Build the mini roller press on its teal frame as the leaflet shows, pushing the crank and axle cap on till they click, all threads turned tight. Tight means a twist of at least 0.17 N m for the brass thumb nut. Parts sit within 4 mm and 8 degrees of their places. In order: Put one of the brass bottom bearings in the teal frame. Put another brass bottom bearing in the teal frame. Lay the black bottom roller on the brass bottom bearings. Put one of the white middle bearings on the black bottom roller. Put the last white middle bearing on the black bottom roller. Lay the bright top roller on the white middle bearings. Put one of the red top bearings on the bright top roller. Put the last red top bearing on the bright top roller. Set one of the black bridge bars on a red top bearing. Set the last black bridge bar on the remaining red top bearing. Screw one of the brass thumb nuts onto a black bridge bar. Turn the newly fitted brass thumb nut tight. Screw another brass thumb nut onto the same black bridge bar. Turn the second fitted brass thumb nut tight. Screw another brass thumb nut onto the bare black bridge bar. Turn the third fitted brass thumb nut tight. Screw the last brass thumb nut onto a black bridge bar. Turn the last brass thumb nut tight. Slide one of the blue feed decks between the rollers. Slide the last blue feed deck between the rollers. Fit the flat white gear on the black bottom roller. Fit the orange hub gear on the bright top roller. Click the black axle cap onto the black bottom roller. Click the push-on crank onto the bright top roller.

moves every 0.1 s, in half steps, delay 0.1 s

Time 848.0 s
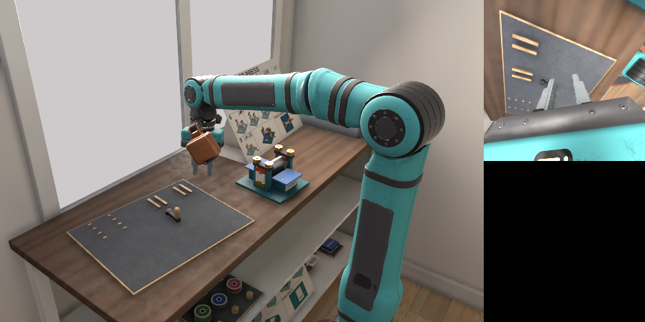C529 R471659514499599484599499490031

R431522459477408496500
R435524461478410494500
R439526466481420493500
R444526469485434494500
R451530473491460495500
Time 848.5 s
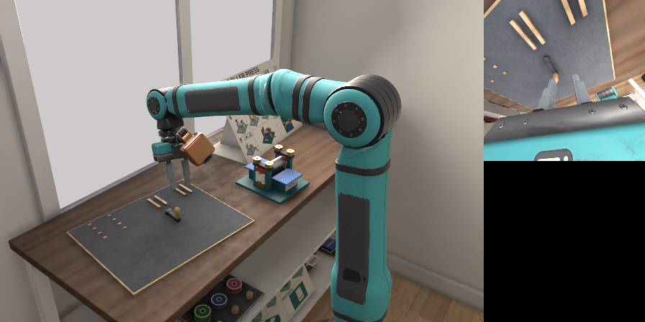C529 R455665505518595473583500556031

R459530478
R476522486
hold
hold
hold
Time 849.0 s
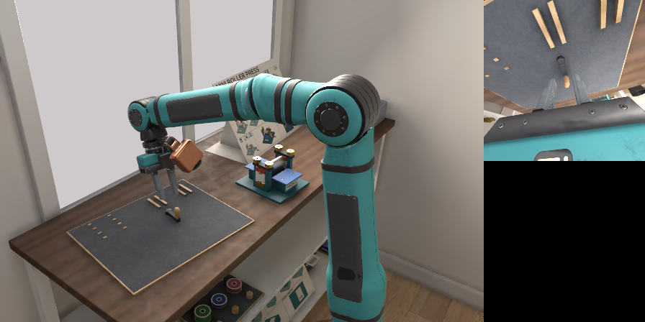C529 R450670502522594473578500563031

hold
R501498498
R501504498497498498500
R501514498491498492500
R501528498483500485500
R499540497474500480500
R500544496473500479500
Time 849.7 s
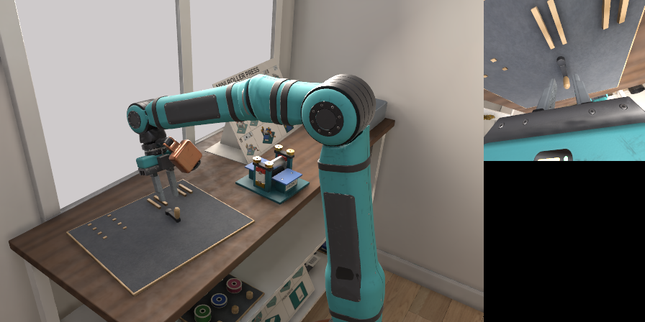C529 R450673502527591468578500563031

R500540496474500480500
R502534497483500485500
R502532497489500491500
R501526498
R501516498
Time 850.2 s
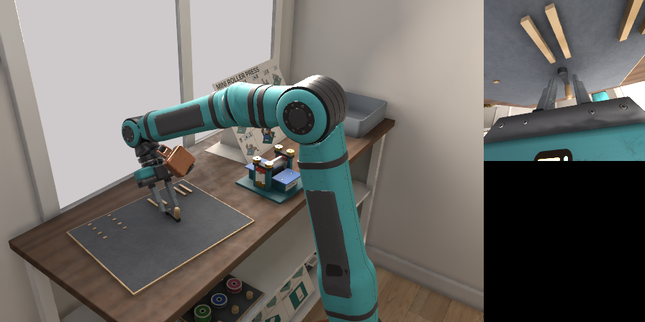C529 R450681502536582456578500563031

hold
hold
R501496498502500501469
hold
hold
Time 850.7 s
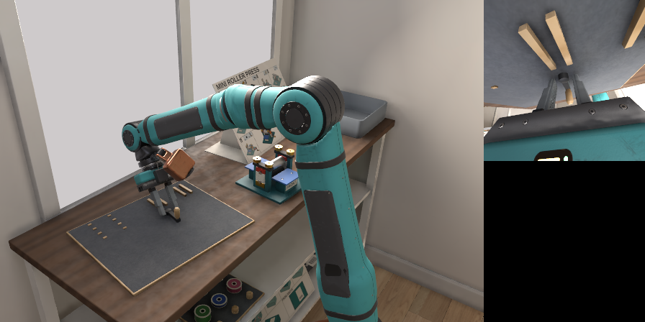C529 R450683502537581455578500563019

R501498498500500500500
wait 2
R503472499
R503448502502504501500
R505428503505526503500
R508428507509550505500
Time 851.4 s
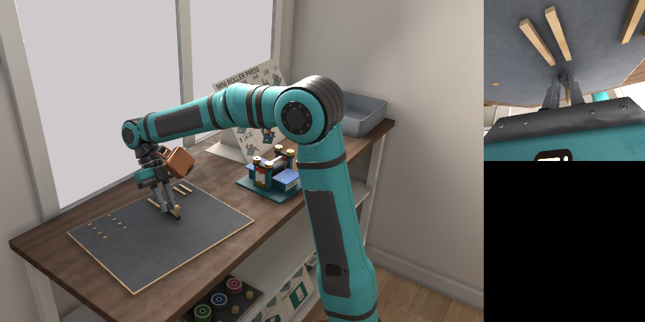C529 R450678502536582455578500562018

R511432513513572505500
R515438518517584507500
R519442523519590507500
R523448528520592505500
R528452531521592501500
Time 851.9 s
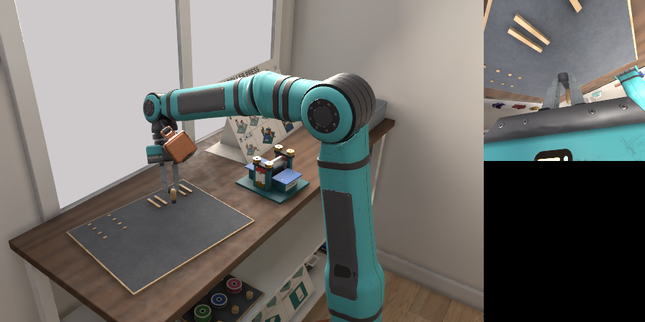C529 R452666505510587452598499518018

R533456535520592498500
R538458538519592495500
R541460540518592492500
R544462544518592490500
R546466544517590487500
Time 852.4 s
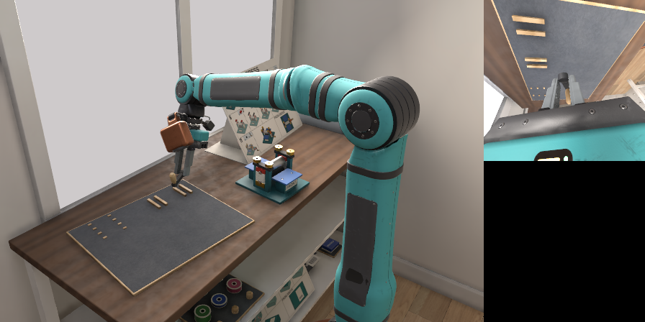C529 R459657513483593468587499451018

R550470546515590486500
R553472545515592483500
R554474543511592481500
R555474544509592480500
R558476543505590480500
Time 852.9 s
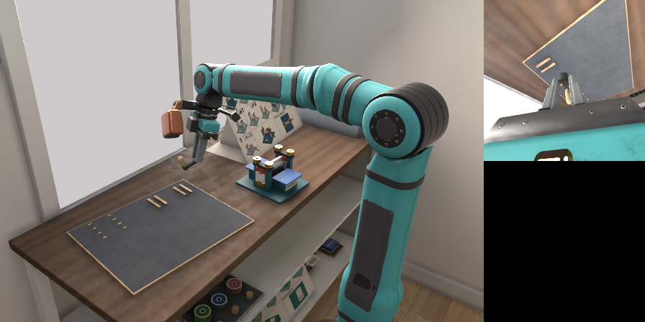C529 R469651523480598491536499407018

R559478542502590480500
R560480540499592478500
R560482540496592479500
R560482540493592480500
R561484538492590482500
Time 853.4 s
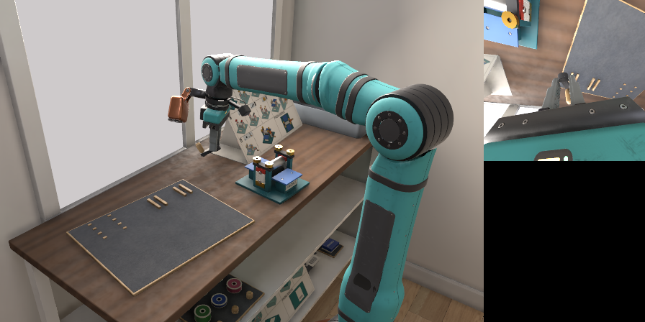C529 R481646532493600501469499405018

R560486536490592482500
R559486534487592483500
R559486534483592485500
R557488533481590489500
R556490535482590492500
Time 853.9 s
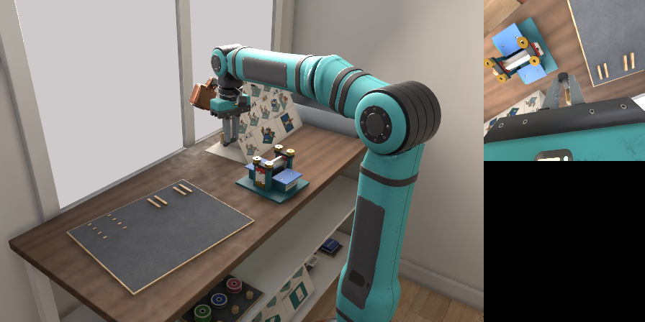C529 R494643541503600493416499446018

R554490534481590493500
R552490533481592496500
R550492534479592499500
R550492534480592502500
R550492537481588505500
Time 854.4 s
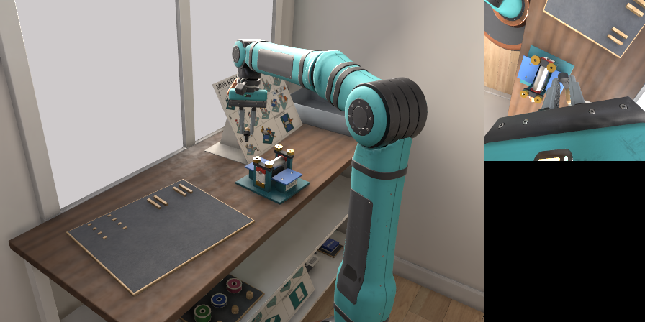C529 R506642549495597477402500519018

R558494543481580509500
R568498550478568513500
R589502562473546519500
R608506573467522525500
R620516580465506528500
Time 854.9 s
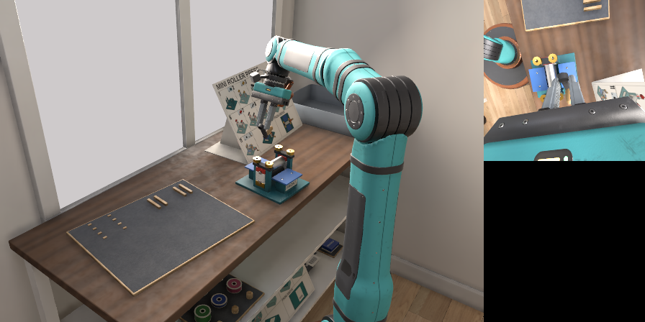C529 R518641559475592469423500564018

R625528580466500531500
R619544570466500531500
R608560557467500529500
R578580532470498527500
R549592508472498523500
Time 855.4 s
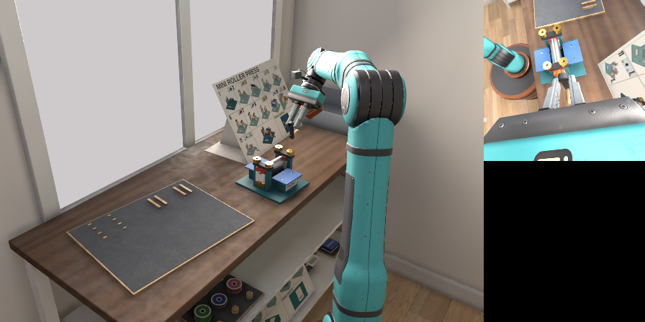C529 R545650576453571447425500566018

R514592480480498518500
R490584466486500512500
R480564463493500508500
R479546469
R488524481
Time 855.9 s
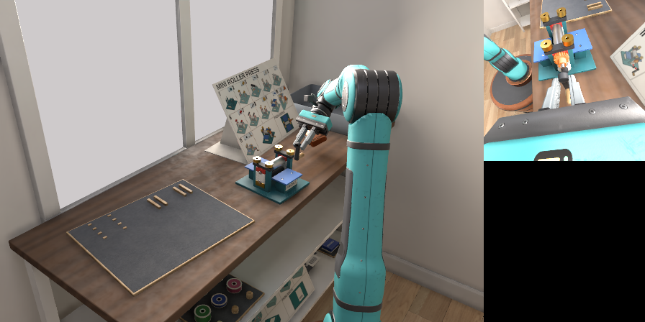C529 R547667573447558439425500566018

R494510490
hold
hold
hold
R496496491
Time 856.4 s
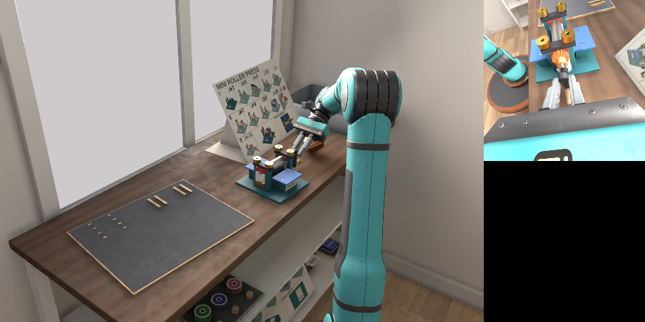C529 R545671571446558439425500566018

R490498485
R487498483
R489498484
R491498488
R493498489
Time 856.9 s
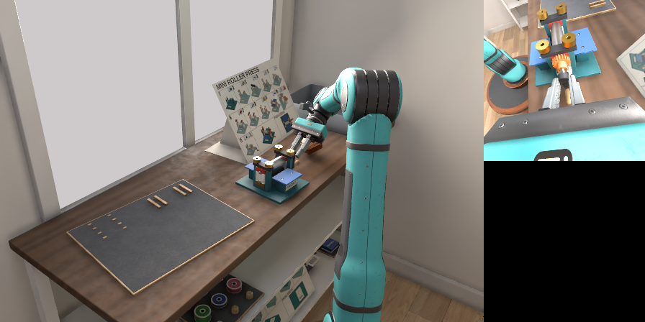C529 R543671569446558439425500566018

hold
R499496495
hold
hold
R497496494
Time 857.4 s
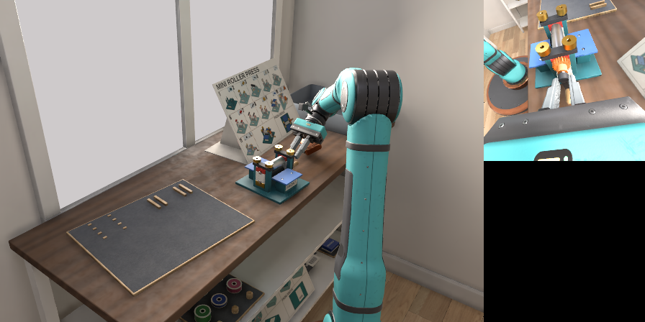C529 R542671568446558439425500566018

R493496489
R489496484
R489496484
hold
hold
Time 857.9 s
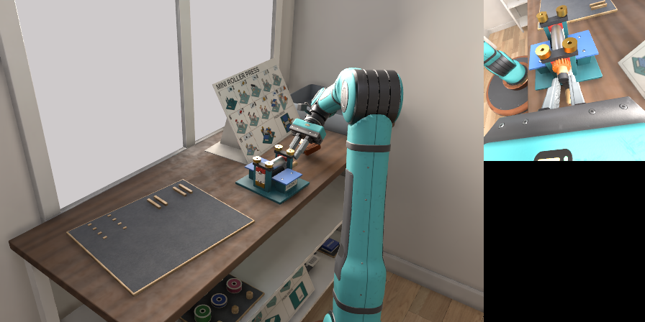C529 R541671567446558439425500566018

R499498495
R503498499
R506498501
R507498504
R509496505
R509496508
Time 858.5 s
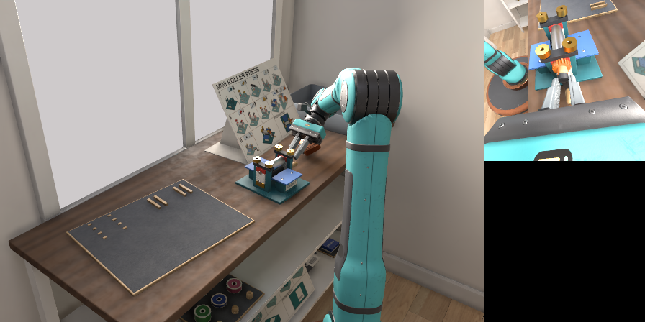C529 R541671567446558439425500566018

hold
hold
R503496499
R500496496500500500510
R500496496500500500509
R500496496
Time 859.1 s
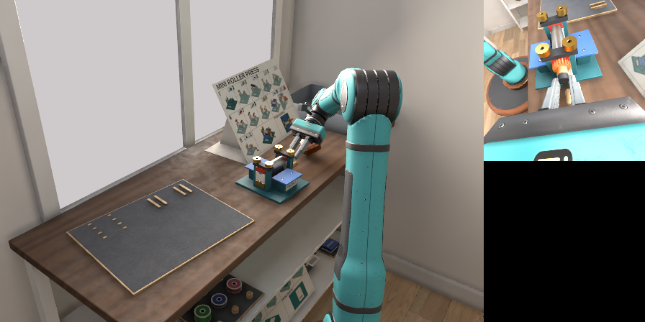C529 R542671567446558439425500566028

hold
R501494498
R509480508
R519462518501500498540
R524450526506500494540
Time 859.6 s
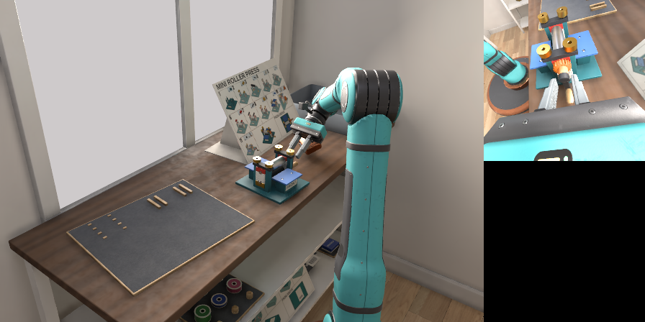C529 R542669568446558438425500566028

R524446526513500489540
R522440522523500481521
R519434518529500475500
R515430514533500471500
R512428512534500469500
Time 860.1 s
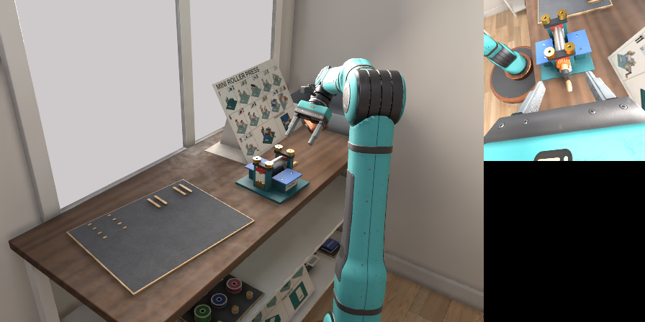C529 R547657573454571447425500566080

R511430509536500470500
R510434506532500473500
R507442504525500477500
R503454502519500483500
R503470502
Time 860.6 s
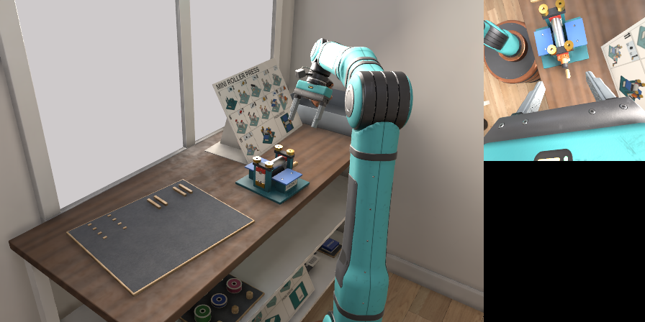C529 R549644575470589466425500566080

R503484499
hold
hold
hold
hold
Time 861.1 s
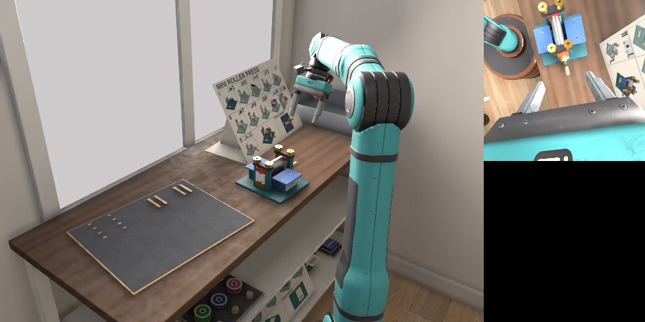C529 R549641576473591469425500566080

hold
hold
hold
hold
hold
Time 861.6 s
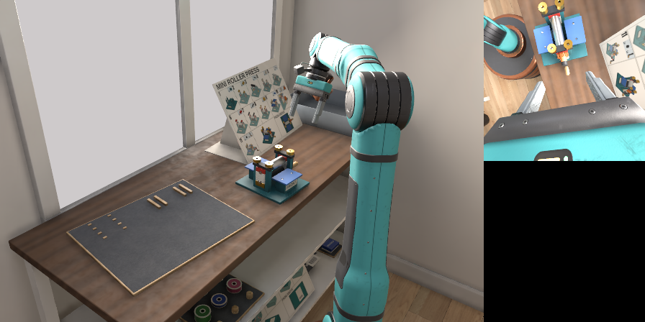C529 R549641576473591469425500566080

done
